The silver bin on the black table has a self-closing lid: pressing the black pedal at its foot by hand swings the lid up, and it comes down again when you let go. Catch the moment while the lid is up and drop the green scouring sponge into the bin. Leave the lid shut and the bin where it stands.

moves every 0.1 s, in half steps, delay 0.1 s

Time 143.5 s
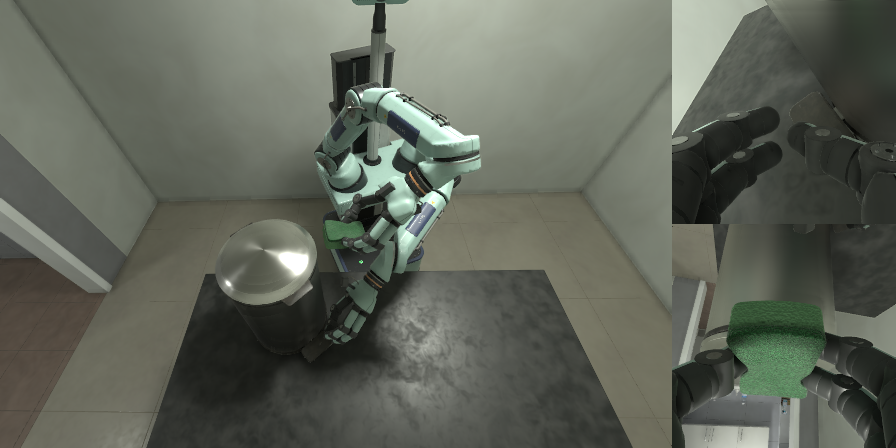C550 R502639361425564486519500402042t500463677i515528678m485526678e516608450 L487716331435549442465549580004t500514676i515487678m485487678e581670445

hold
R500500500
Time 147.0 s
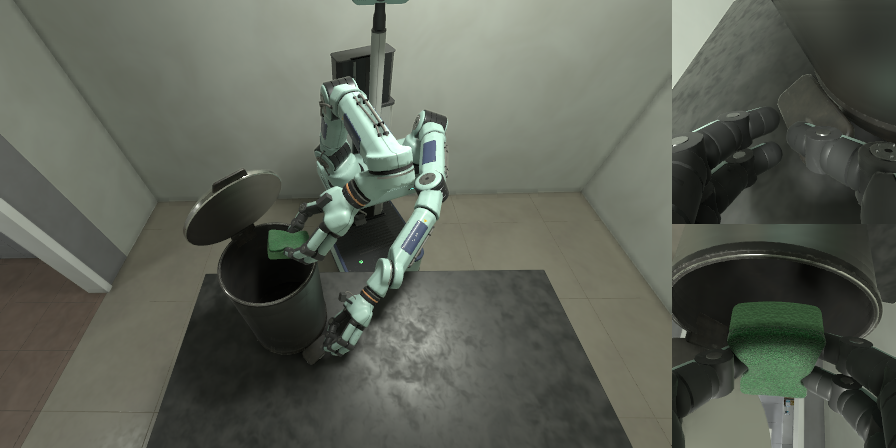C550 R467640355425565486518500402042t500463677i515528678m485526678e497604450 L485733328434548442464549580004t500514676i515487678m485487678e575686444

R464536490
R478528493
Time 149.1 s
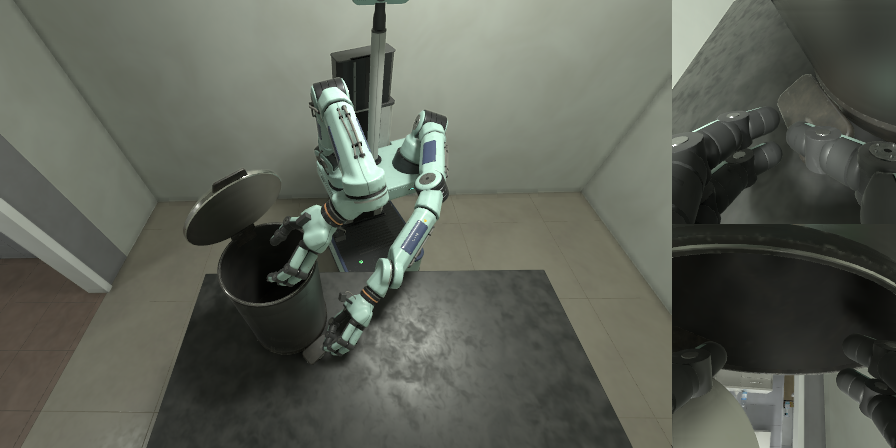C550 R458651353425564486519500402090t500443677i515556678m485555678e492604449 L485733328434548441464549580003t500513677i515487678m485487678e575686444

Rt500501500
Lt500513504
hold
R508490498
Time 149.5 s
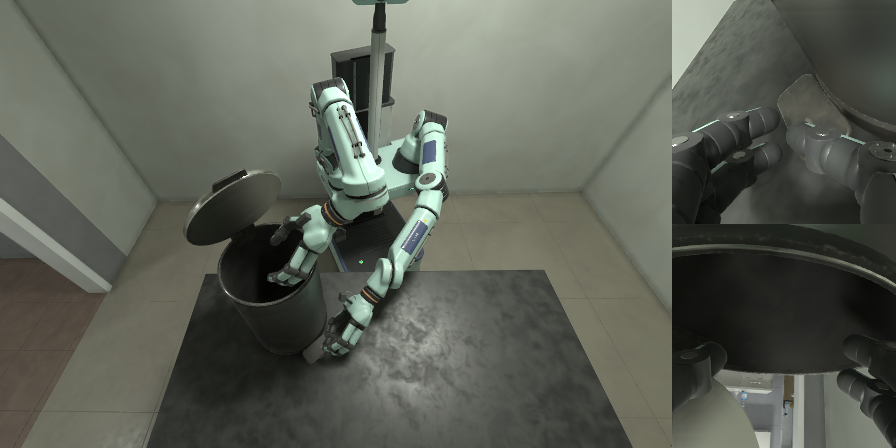C550 R458651353425564486519500402089t500443676i515555678m485555678e492604449 L485733328434548441464549580003t500513677i515487678m485487678e575686444

R518476501
R536462504
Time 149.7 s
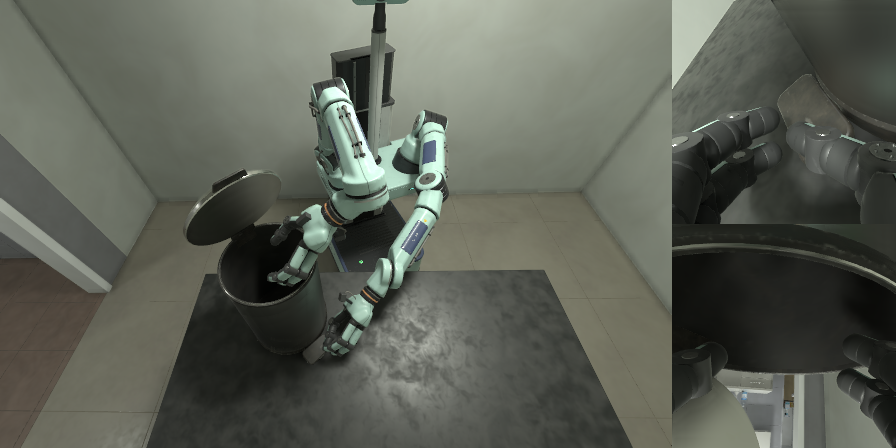C550 R459650353425564486519500402089t500444676i515555678m485555678e492603449 L485733328434548441464549580003t500513676i515487678m485487678e575686444

R550454507
R570458510
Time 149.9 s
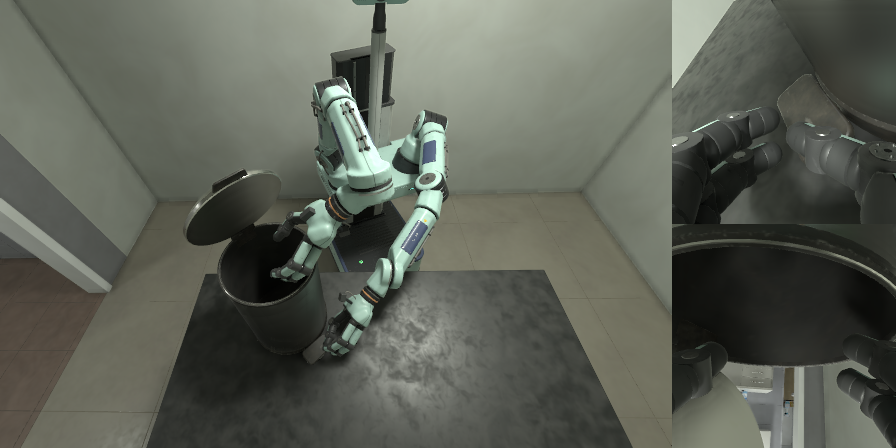C550 R461647353425565486519500402089t500444676i515555678m485555678e494603450 L485733328434548441464549580003t500513676i515487678m485487678e575686444

R585468514
R593482515
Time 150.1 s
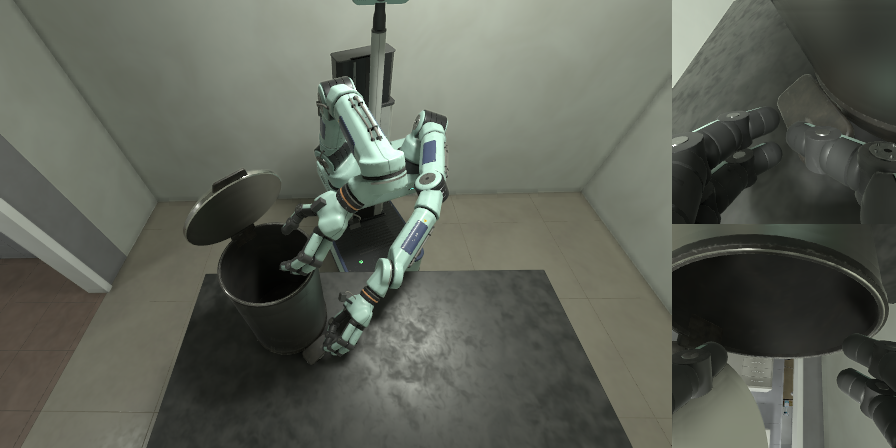C550 R467642354425565485519499402089t500444676i515555678m485555678e498603450 L485733328434548441464549580003t500513676i515487678m485487678e575686444

R597496515e550512497 Lt500513503
R595502515 L498516502
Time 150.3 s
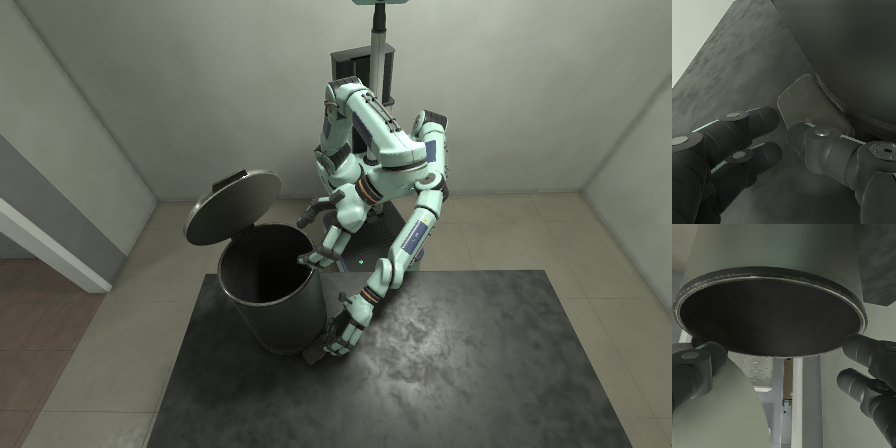C550 R479639357425565485519499402089t500444676i515555678m485555678e503604451 L485733328434548441464549580003t500513676i515487678m485487678e575686444

R595502515 L498506502
R591502515 L498498504t500513504
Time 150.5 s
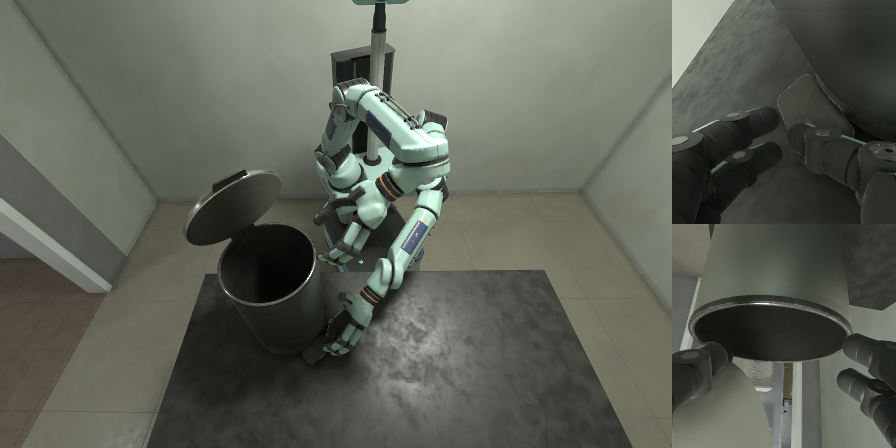C550 R489639359425565485519499402089t500444676i515555678m485555678e508605450 L485733328434548442464549580004t500514676i515487678m485487678e575686444

R585502516 L498494506
R569500514 L496490504t500508503
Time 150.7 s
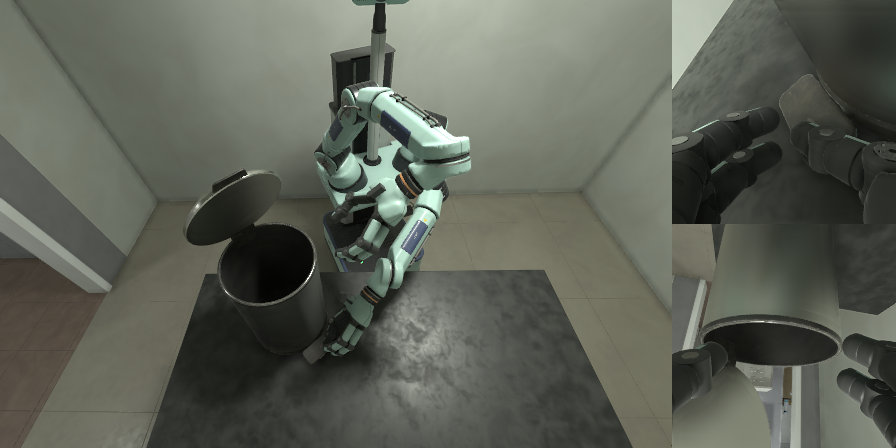C550 R500639360425564485519500402089t500444676i515555678m485555678e515607450 L485733328435548442465549580008t500518677i515487678m485487678e575685444

R558500511 L498488502t500504501
R542502508 L498486502t500501500
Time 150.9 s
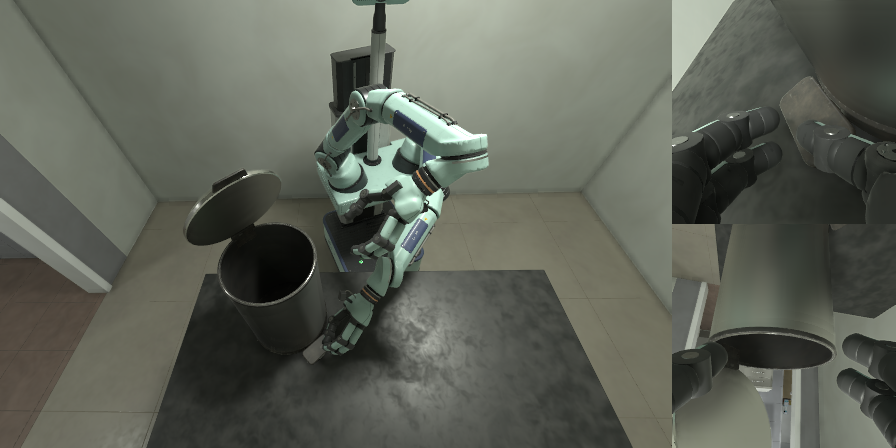C550 R506639362425564485519500402089t500444676i515555678m485555678e520610450 L485732328435548442465549580011t500521678i515487678m485487678e575684444

R530500506 L500484500t500497499
R516500503 L500484500t500496499
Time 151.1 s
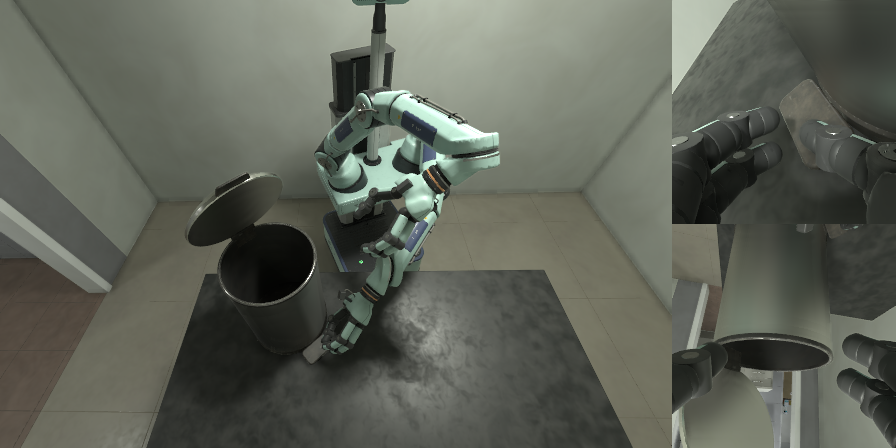C550 R512639362425565485519500402089t500444676i515555678m485555678e524611450 L485731329435549442465549580014t500524679i515487678m485487678e575683444

L500486500t500495499
L500484500t500495499e506498500
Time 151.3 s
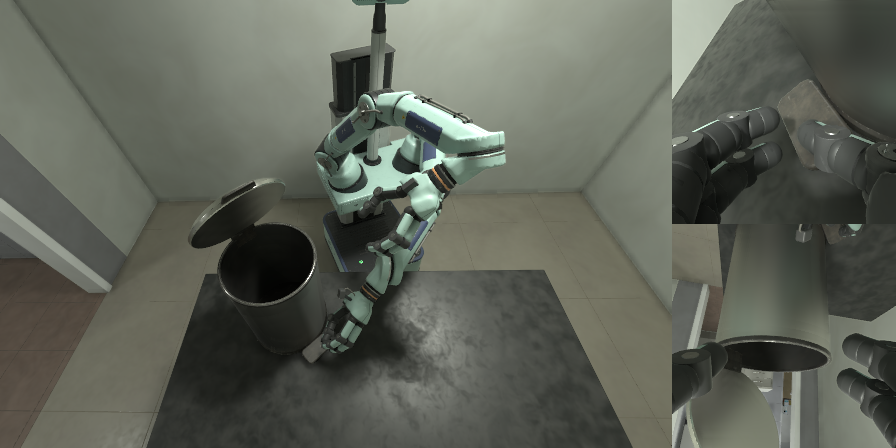C550 R515639363425564486519500402089t500444676i515555678m485555678e525612450 L484728329435549442465549580011t500521678i515487678m485487678e575682444

L500480500t500495499e504494500
L502478500t500496499
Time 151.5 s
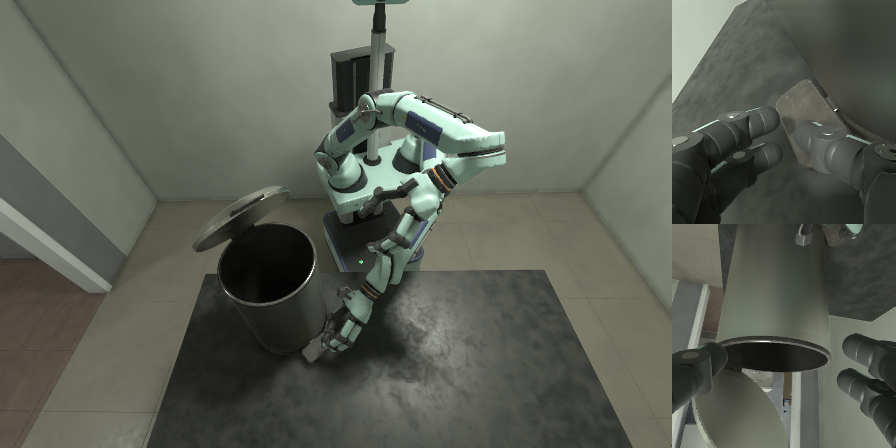C550 R514639363425565486519500402089t500444676i515555678m485555678e525612450 L484727329435549442465549580008t500518678i515487678m485487678e576681444

L500476500
L500480500
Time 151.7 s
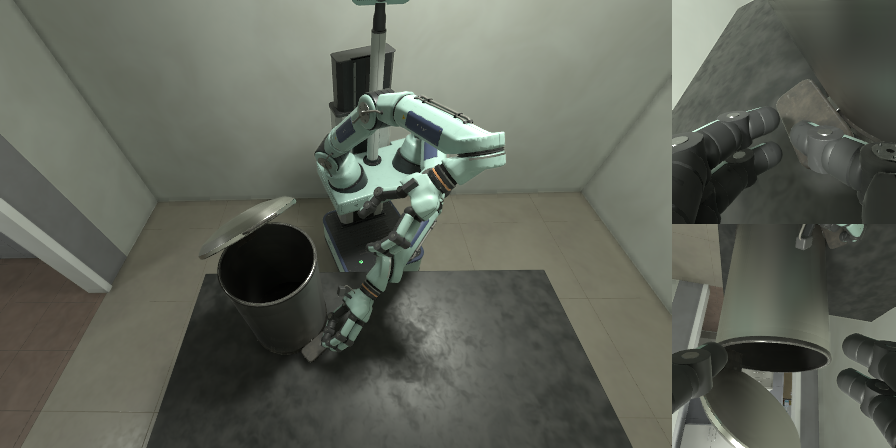C550 R515639363425565486519500402089t500444676i515555678m485555678e525612450 L484724329435549442465549580006t500516677i515487678m485487678e576680444

L500484500
hold
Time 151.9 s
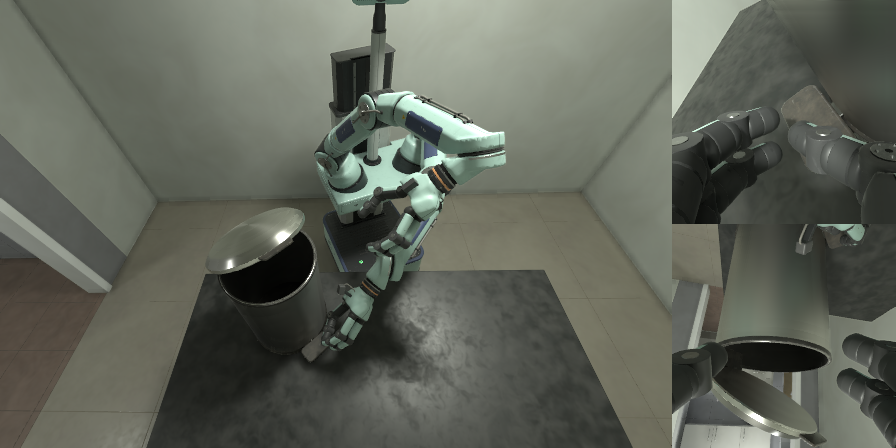C550 R514639363425565486519500402089t500444676i515555678m485555678e525612450 L484722329435549442465549580005t500515677i515487678m485487678e576678444

hold
hold
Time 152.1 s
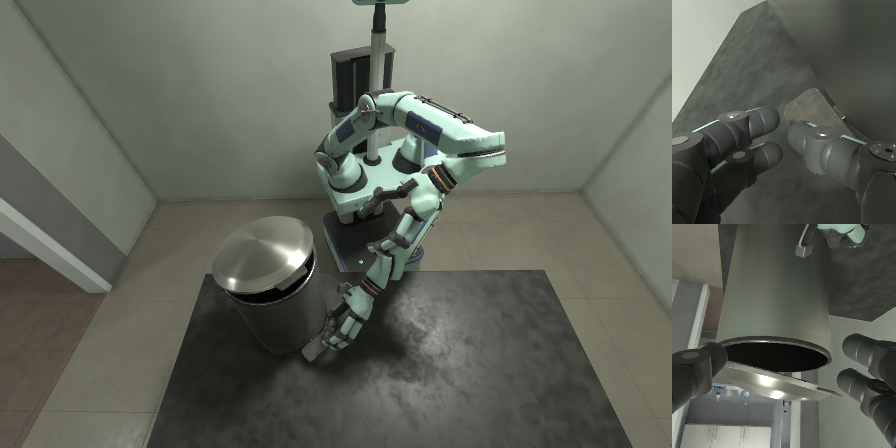C550 R514639363425565486519500402089t500444676i515555678m485555678e525612450 L484721329435549442465549580005t500515677i515487678m485487678e576678444

hold
hold
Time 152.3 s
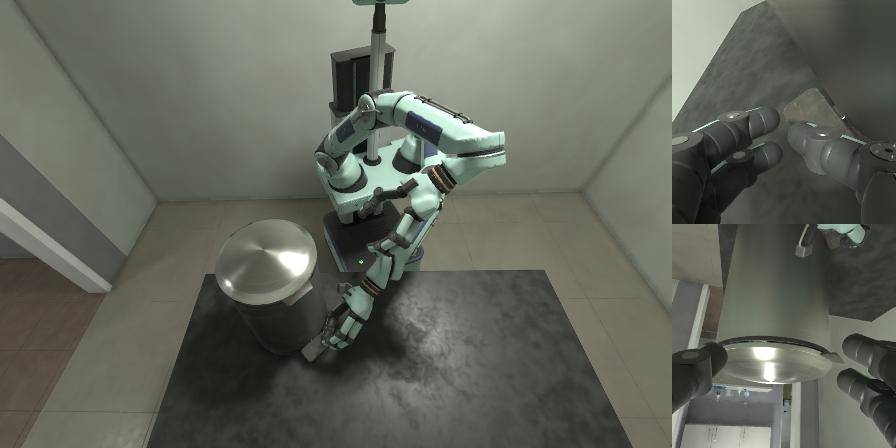C550 R514639363425565486519500402089t500444676i515555678m485555678e525612450 L484721329435549442465549580005t500515677i515487678m485487678e576678444

R500498502
hold
hold
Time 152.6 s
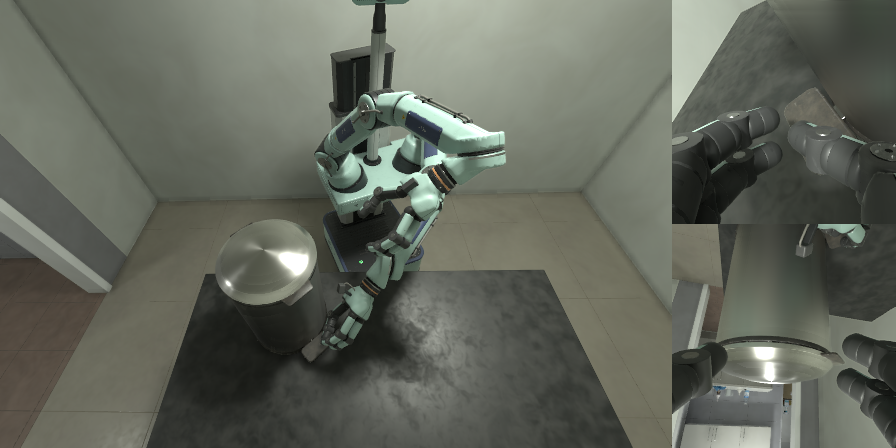C550 R514639363425565486519500402089t500444676i515555678m485555678e525612450 L484721329435549442465549580005t500515677i515487678m485487678e576678444

hold
L506496504t500501499i500498500m500498500
L511494511t500505499i500494500m500494500
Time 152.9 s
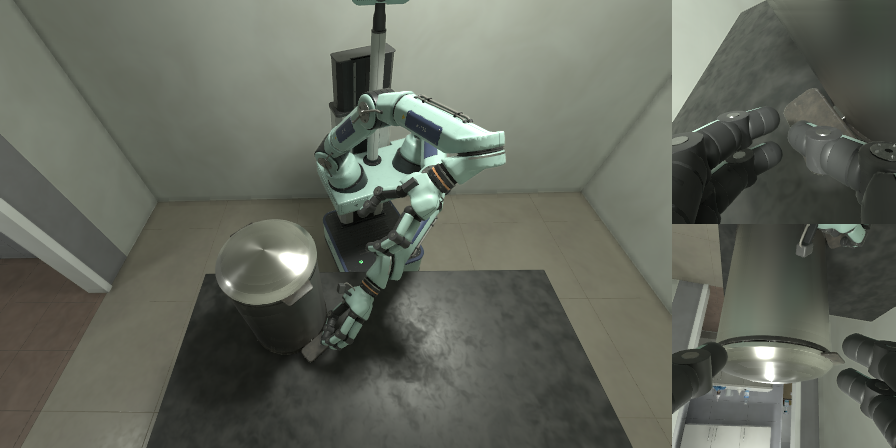C550 R514639363425565486519500402089t500444676i515555678m485555678e525612450 L484721329435549442465549580005t500515677i515487678m485487678e576678444

L521490517t500508500i500491500m500491500
L527488525t500511500i500489500m500489500
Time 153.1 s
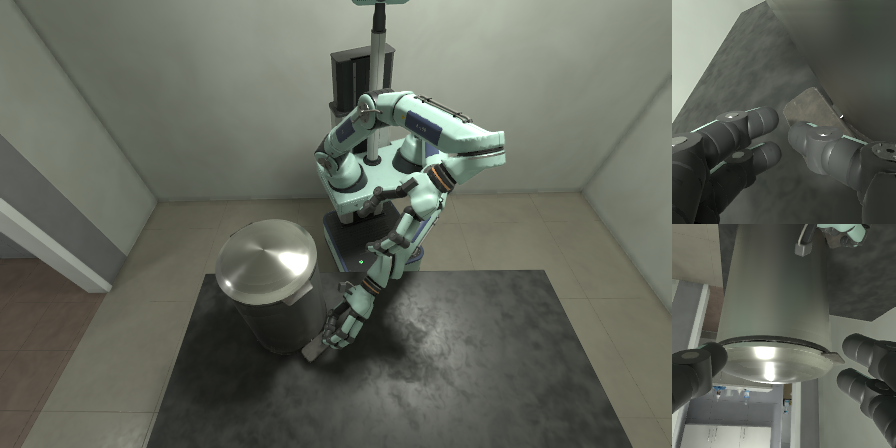C550 R514639363425565486519500402089t500444676i515555678m485555678e525612450 L486720330435549442465549580007t500516676i515486678m485486678e579676444

L531486528t500512500i500488500m500488500
L529488525t500512500i500488500m500488500
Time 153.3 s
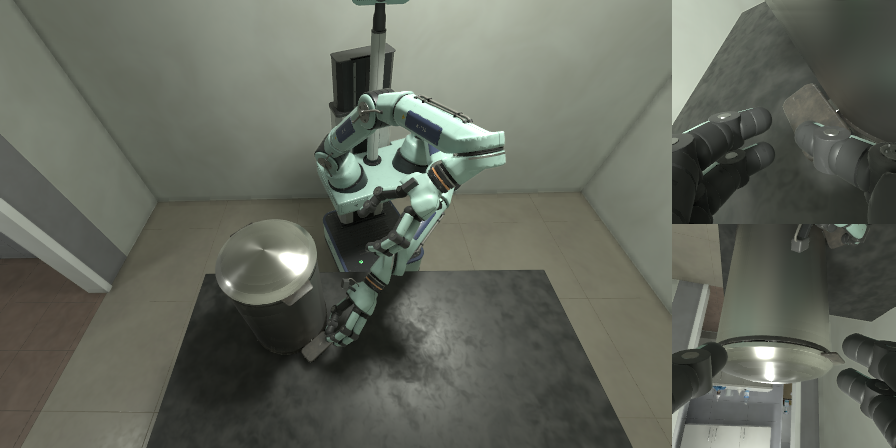C550 R514639363425565486519500402089t500444676i515555678m485555678e525612450 L487720331435549442465549580016t500520676i515481678m485481678e584671444

L523492521t500509500i500491500m500491500
L517494517i500494500m500494500
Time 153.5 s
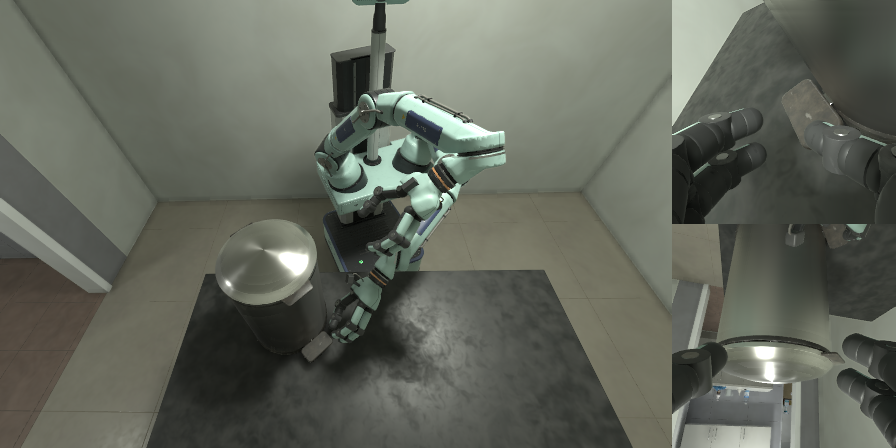C550 R514639363425564486519500402089t500444676i515555678m485555678e525612450 L492718335435549442465549580034t500529676i515473678m485473678e589666445

L510496508
hold
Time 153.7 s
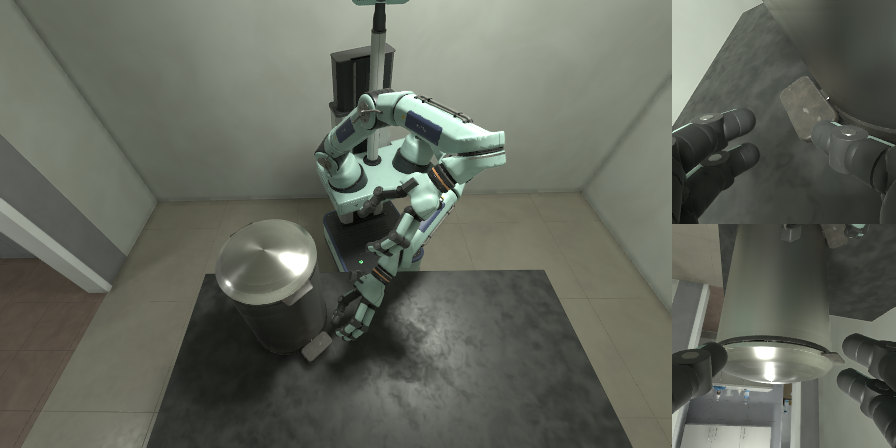C550 R514639363425564486519500402089t500444676i515555678m485555678e525612450 L493717337435549442465549580043t500534676i515468678m485468678e592663445

hold
hold
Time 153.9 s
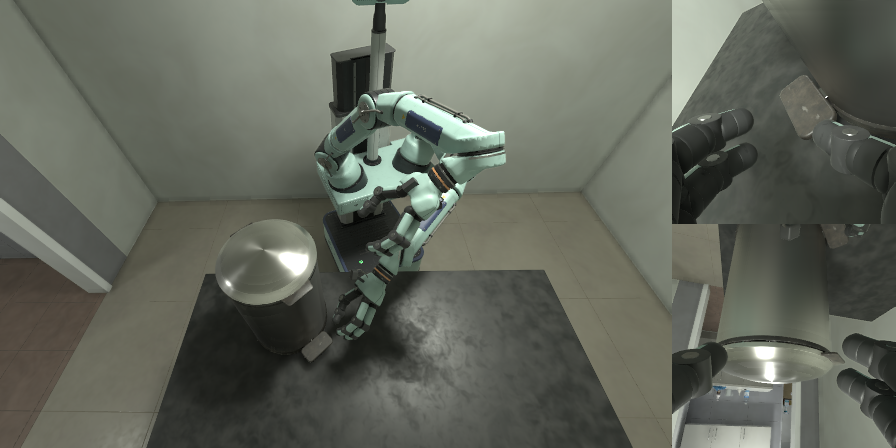C550 R514639363425564486519500402089t500444676i515555678m485555678e525612450 L494717337435549442465549580044t500534676i515467678m485467678e593663445

hold
hold
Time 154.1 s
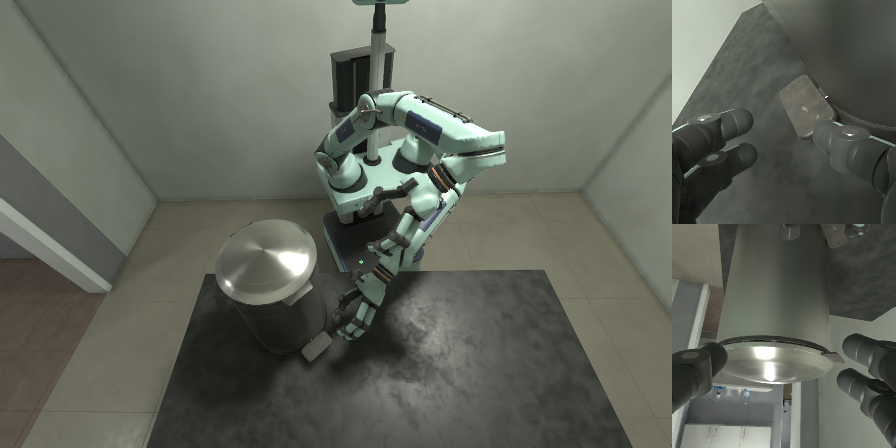C550 R514639363425565486519500402089t500444676i515555678m485555678e525612450 L494717337435549442465549580045t500534676i515467678m485467678e593663445

hold
hold
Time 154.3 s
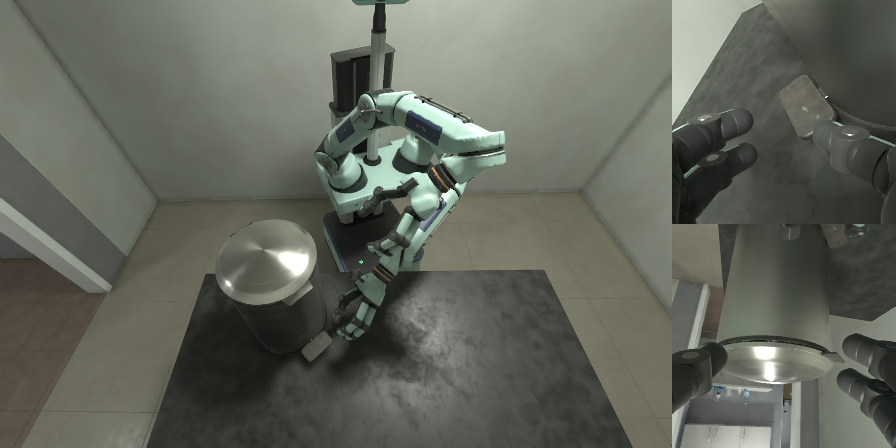C550 R514639363425565486519500402089t500444676i515555678m485555678e525612450 L494717337435549442465549580045t500534676i515467678m485467678e593663445

hold
hold
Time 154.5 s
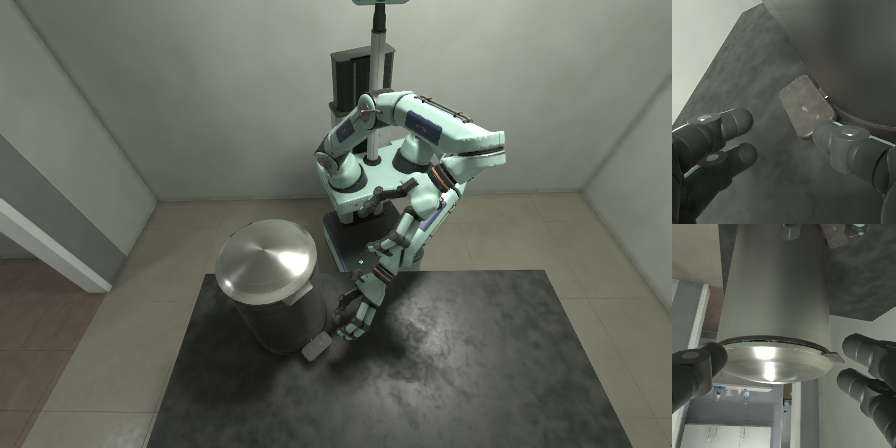C550 R514639363425565486519500402089t500444676i515555678m485555678e525612450 L494717337435549442465549580045t500534676i515467678m485467678e593663445

hold
hold
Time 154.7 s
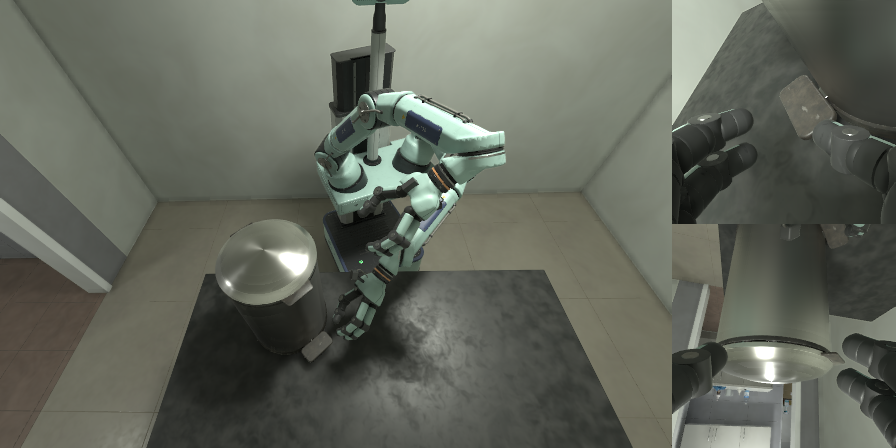C550 R514639363425565486519500402089t500444676i515555678m485555678e525612450 L494717337435549442465549580045t500534676i515467678m485467678e593663445

done
